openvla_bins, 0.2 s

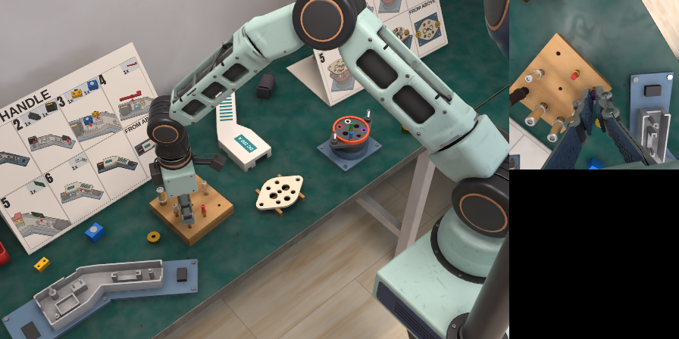R -142 94 1295, 4 64 77, 25 74 -63, 6. Base. Camera 1116, -4 -65 -76

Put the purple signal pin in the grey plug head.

127 114 110 128 128 128 0 128 128 128
